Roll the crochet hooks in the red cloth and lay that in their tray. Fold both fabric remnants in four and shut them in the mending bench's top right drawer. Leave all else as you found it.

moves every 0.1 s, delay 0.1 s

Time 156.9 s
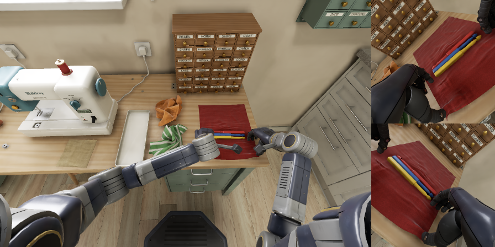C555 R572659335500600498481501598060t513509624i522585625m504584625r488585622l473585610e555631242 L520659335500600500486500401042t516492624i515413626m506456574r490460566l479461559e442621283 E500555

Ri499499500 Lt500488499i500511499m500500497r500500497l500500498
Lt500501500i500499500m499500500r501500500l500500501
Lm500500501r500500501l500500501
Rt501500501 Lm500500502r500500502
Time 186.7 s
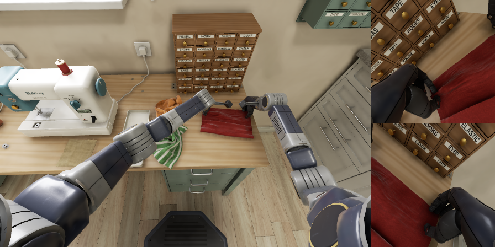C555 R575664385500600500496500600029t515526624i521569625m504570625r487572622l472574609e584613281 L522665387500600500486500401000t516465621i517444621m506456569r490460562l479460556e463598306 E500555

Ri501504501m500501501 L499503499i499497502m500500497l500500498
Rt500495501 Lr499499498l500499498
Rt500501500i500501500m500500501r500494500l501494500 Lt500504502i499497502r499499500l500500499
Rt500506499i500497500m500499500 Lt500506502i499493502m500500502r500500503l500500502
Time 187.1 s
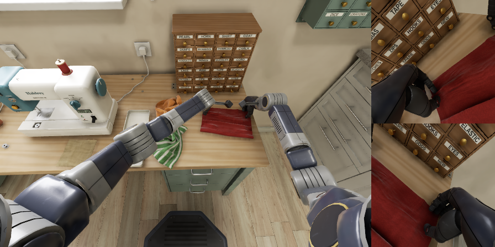C555 R575664385500600500496500600029t515525624i521569625m504570625r487572622l472574609e584613281 L523664387500600501486501401000t515465622i516443623m506456566r490460559l479460553e463598306 E500555

Rt501511497i500495499m500497499 Lt500509502i499489502m500500505r500500504l500501504
Ri500495499r500497499l500498500 Lt500510502i499488502l500501503
Rt500504499m500498500l500498500 Lt500510501i499489501r500500502
Rt499490502i500503501m500502501r500504500l500504500 Lt500510501i499490501m500500502r500500502l500500502
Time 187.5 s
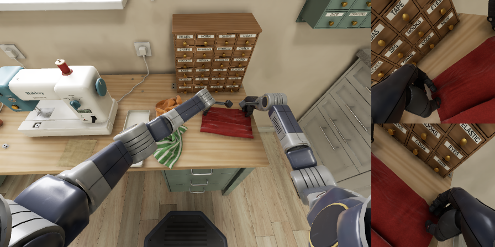C555 R575664385500600500496500600017t516535622i521566624m504568624r488566622l473568609e584613281 L523664387501600501486501401007t515469623i516437624m507456570r490460562l478460556e463598306 E500555

R499500500500500500500t499489503i500505502m500502502 L499500499500500500500t500509501i499491501m500500502r500500502
Rm500503502 Lt499509501m500500502r500500502
Ri500505501 Lt499507501i499494501m500500502r500500502l500500501
L499500499
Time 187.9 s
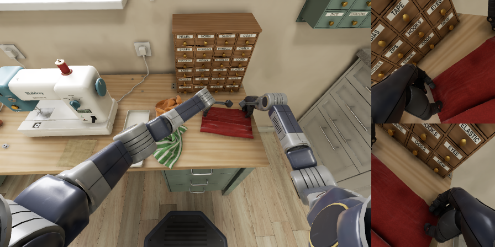C555 R575664385500600500496500600027t515526624i521568625m504568625r487569622l473571609e584613281 L523664387501600501486501401018t515476624i515429625m507456572r490460564l478460558e463598306 E500555

Rm499502501 Lt500503501i499498500m500500502
Rm499503501 Lt500503501i499498500l501501501
Rt499500500i500501501m499501501r500499500l500499500 Lt501494499i501507499m499500500l501501500
Rt500503500i500499500m500499500r500494500l500494500 Lt501486497i502515497m500500497r500500497l501500498
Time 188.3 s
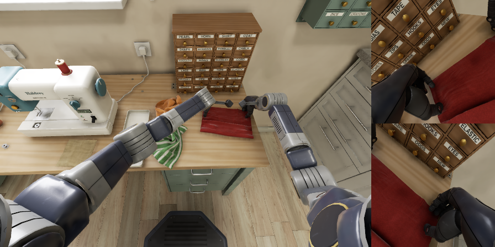C555 R575664385500600500496500600029t515525624i521569625m504569625r487569622l473572609e584613281 L523664387501600501486501401023t515479625i514427626m507456574r490460566l479461559e463598306 E500555

Rt501508498i500496499m500498499 L499501499t502481495i503519495
R500502498t501512497i500493498m500496499r500495500l500495500 L499501499t501486497i502513497m500500497r500500497l501500497
R500502498t501508498i500495499l500497500 L500500499t500496500i500503500m500500497r500500497l501500498
R499502498t500502500i500498500m500499500 L499501499t499503502i499496502m500500497l500500498
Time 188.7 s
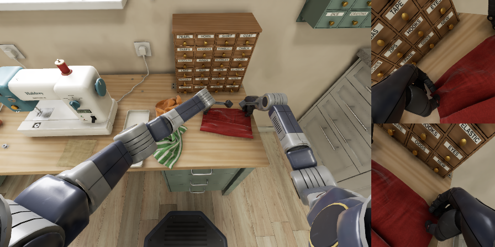C555 R575664385500600500496500600016t516534622i521564624m504565624r487563622l473565609e584613281 L523664387501600501486501401000t516461621i517445622m506456571r490460563l479461556e463598305 E500555

R499502498t499491502i500504501m500503501r500505500l500505500 Lm500500497r500500497l500500498
R499499499500500500500i500505501 L499499499t499504502i499497502m500500497l500499498
Ri501505502m501504502 Lr500499498
Rt500496501i501504501 Lt500502501i500500501
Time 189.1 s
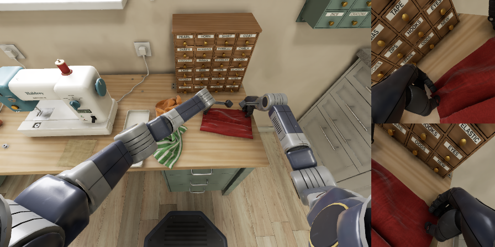C555 R575664385500600500496500600023t515529624i521567625m504567625r487567622l472569609e584613281 L523664387501600501486501401000t515464623i516442624m507456567r490460560l479460554e464598306 E500555

Lt500499500i500501500r499499500
Rt500499500 Lm500500501l500500501
hold
Ri500501500m499501500 Lt500501500i500499500r500499501
Lt500502501m500500502r500500501l500501501
Ri499500500 Lm500500503r500500502l501501502
Lt500497499i500504499
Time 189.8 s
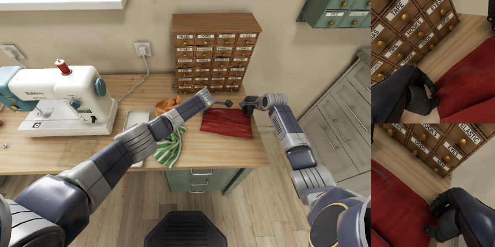C555 R575664385500600500497500600027t515526624i521569626m504568625r487568622l472570609e584613281 L523664387501600501486501401000t515464623i516442624m507456568r490459560l478460555e464598305 E500555

Ri500499500 Lt501491497i501510497m500500499r500499500l501500500
Lt501487496i502513496m500500497r500499497l500499498
L499501499
Ri500499500 Li502510496m500500497l500499498
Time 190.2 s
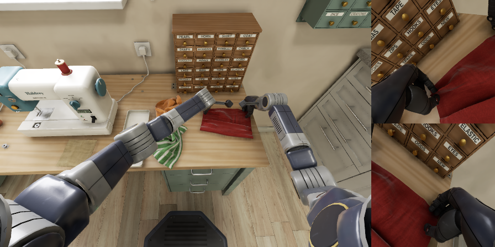C555 R575664385500600500496500600027t515526624i521568626m504568625r487568622l472570609e584613281 L523664387501600501486501401000t516461622i517446623m507456567r490458560l479460554e464598305 E500555

Lt501489496m500500497r500499497l500499498
L499501499t501488496i502511496l500499498
Ri500499500m500500501 Lm500499498l500499498
hold
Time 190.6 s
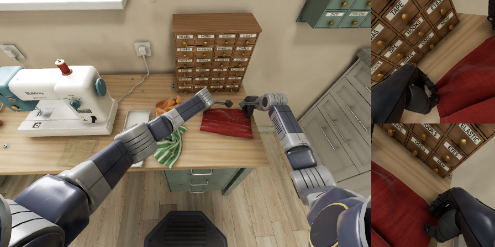C555 R575664385500600500496500600027t515526624i521567626m504568625r487568622l472570609e584613281 L523664387501600501486501401000t516461623i517446624m507456564r490457557l478458551e464598306 E500555

hold
Rm501500500 Li501512495
hold
L499500499t501487495
hold
Lr500499499
Ri500501500
Rt500498500i500503500m499502500r500502500l500502500
R499498499i500504500m499503500
R500495498m499504500l500502500
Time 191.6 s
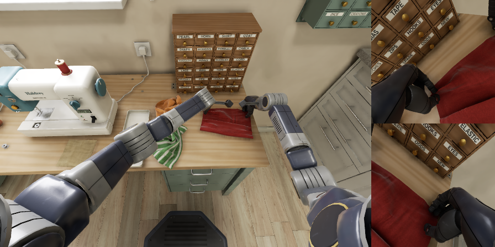C555 R575664385500600500496500600027t515526624i521567625m504567625r487568622l472570609e584613281 L523664387501600501486501401000t516461623i517446624m507455563r490457556l478458551e464598305 E500555

R500491498t500497500i500505500m500505500r500503500l500503500
R500490497i500502500m500502500
R500493498
hold
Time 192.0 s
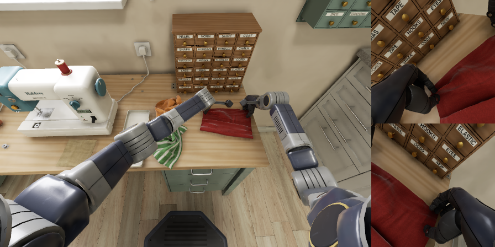C555 R575661384500600500496500600035t515523624i521573625m504572625r487572622l472574609e584613280 L523664387501600501486501401000t516461623i517446624m507455563r490457556l478458551e463598305 E500555

hold
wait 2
R499499499t500495501i499506501m500494497r500498499
Rt500483502i497518502m501479483r501483490l502491498
Rt500473501i495527500m502475467r502469470l506472486
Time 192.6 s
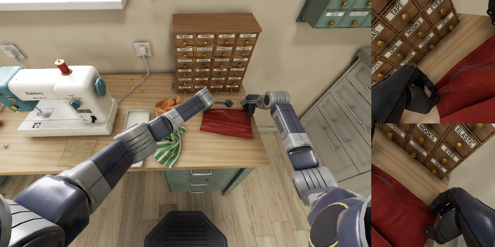C555 R575660384500600500496500600036t515521624i521574626m504570625r487572622l472574609e584613280 L523664387501600501486501401000t516461623i517446624m507455563r490457556l478458551e463598305 E500555

Rt500472498i495526497m502481459r502473456l507466467
Rm501491471r502487458l503477455
Rm501498484r501497478l501493469
Rm500500493l500501485
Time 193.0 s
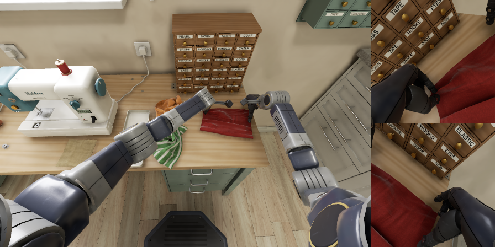C555 R575660384500600500497500600068t515491624i515604624m506544582r490540577l479538576e584613280 L523664387501600501486501401000t516461623i517446624m507455563r490457556l478458551e463598305 E500555

Rr500500496l500501495
hold
hold
R500499497500501500500t500506502i500493502
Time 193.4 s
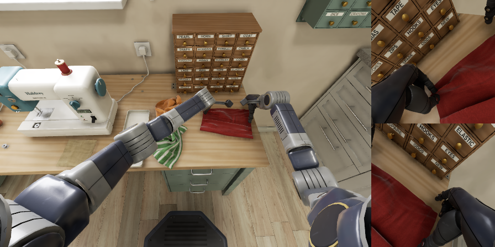C555 R575660384500600500496500600072t515488623i515606624m506544575r490540567l478539560e584613280 L523664387501600501486501401000t516461623i517446624m507455563r490457556l478458551e463598305 E500555

R500499496t500509502i500489503m500500499r500501499l501500499
R500499495500501499500t500506501i500492501r500501500l501500500
R500499495500502499500t500511500i500489500
R500499496t500510499i500491499
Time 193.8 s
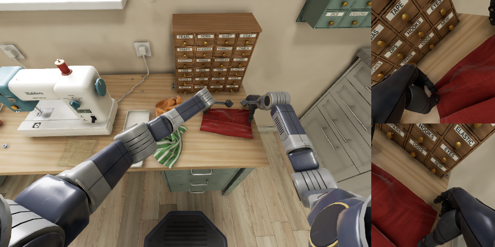C555 R575660383500600500498500600059t515496625i515596626m506544574r490540566l479539559e584614279 L523664387501600501486501401000t516461623i517446624m507455563r490457556l478458551e463598305 E500555

R500499496500501500500t500510500i500489500
R500499497500501500500t500510500i500495500
Rt500505500i500495500
Ri500496500
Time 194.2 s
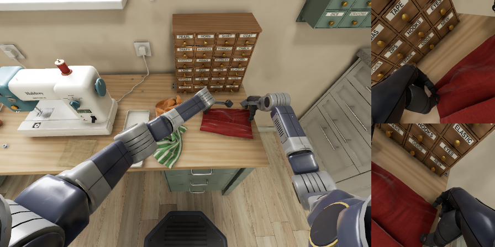C555 R576660381500600500500500600041t515508625i515584625m506544574r490541566l479539560e584615278 L523664387501600501486501401000t516461623i517446624m507455563r490457556l478458551e463598305 E500555

Rt500503500
Ri500496500r500500499
Rt501509499i501491499m500500498r500500497l500500498
Rt500501500i500498500m500500501r500499500l499500500
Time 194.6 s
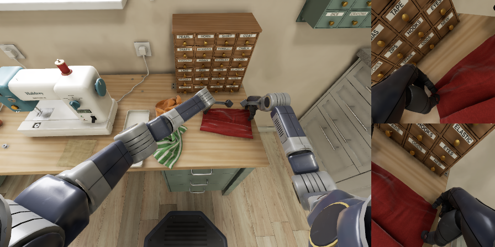C555 R576660382500600500500500600035t515512625i515580625m506544574r490541566l479539560e584615278 L523664387501600501486501401000t516461623i517446624m507455563r490457556l478458551e463598305 E500555

Ri500503500m500500501r500500501l500500501
Rl500500501
hold
R499500499
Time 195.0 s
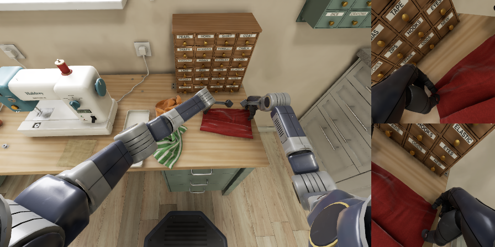C555 R576660382500600500500500600033t515514625i515579625m506544574r490540566l479539560e584614278 L523664387501600501486501401000t516461623i517446624m507455563r490457556l478458551e463598305 E500555

R499502499
R499504499
R499505499
R499505499
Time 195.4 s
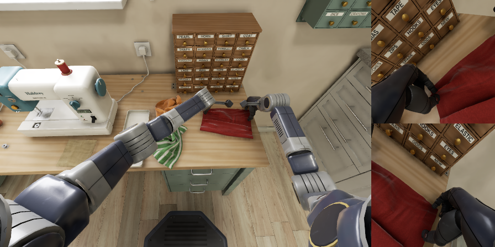C555 R576661382500600500500500600034t515513625i515580625m506544574r490540566l479539560e584615278 L523664387501600501486501401000t516461623i517446624m507455563r490457556l478458551e463598305 E500555

hold
hold
hold
R499500499
R499501499
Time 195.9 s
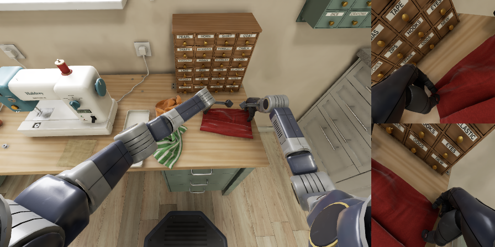C555 R576663381500600500500500600034t515513625i515580625m506544574r490540566l479539560e583615278 L523664387501600501486501401000t516461623i517446624m507455563r490457556l478458551e463598305 E500555

R499502499
R499503499
R499503499
R499503499
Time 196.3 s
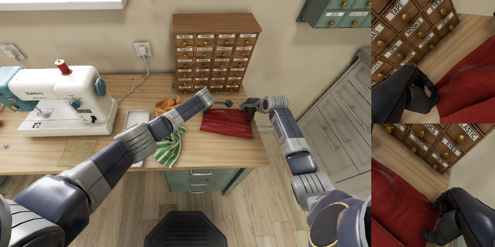C555 R576664382500600500500500600034t515513625i515580625m506544574r490540566l479539560e583615278 L523664387501600501486501401000t516461623i517446624m507455563r490457556l478458551e463598305 E500555

hold
hold
Rt501501500
Ri499501501
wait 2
Ri500502500
hold
Ri500503500
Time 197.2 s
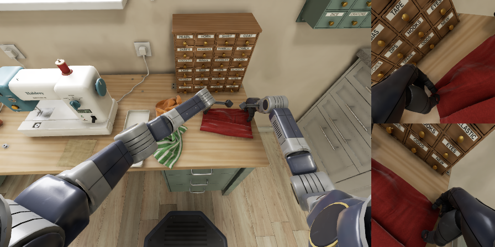C555 R576664382500600500500500600034t515513624i515580626m506544574r490540566l479539560e583615278 L523664387501600501486501401000t516461623i517446624m507455563r490457556l478458551e464598306 E500555

hold
Ri499503500
Rt500503500i500498500
Rt500507499i500492499m500500498r500500498l500500499
Rt500512499i501488499m500500497r500500497l501500497
Rt501513498i502487498m500500497
Rt500511499i501489499m500500497r500500497l501501497
Rt500505499i500494499m500500497r500500497
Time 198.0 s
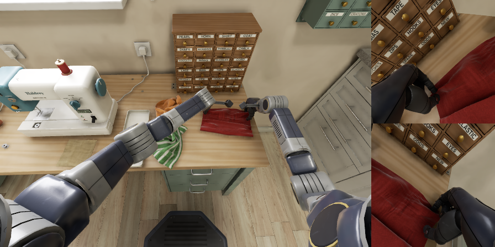C555 R576664382500600500500500600017t515524623i516568624m506544571r490540563l479539557e583615278 L523664387501600501486501401000t516461623i517446624m507455563r490457556l478458551e464598306 E500555

Rt500502500i500498500r500500498l500500499
R499503498t500497501i500503501m500500502r500500501l501499501
Rt500493501i499508501m500499504r499501503l500500502
Rt500492501i499509501r499501504l500500502
Rt500491501i499510501m500500502r500500502l500500502
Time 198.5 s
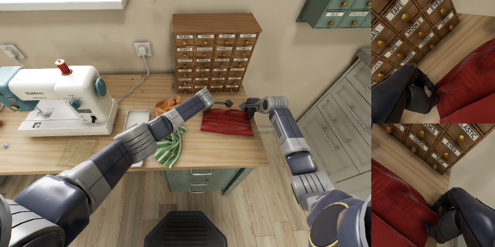C555 R576664382500600500500500600014t515526623i516567624m506543571r490540563l479539557e583615278 L523664387501600501486501401000t516461623i517446624m507455563r490457556l478458551e464598306 E500555

Rt500493501i499509501m500501502r500500502l500500502
Rt499494501r500499501
Rt499495501i499506501l500500501
Rt500503500i500498500
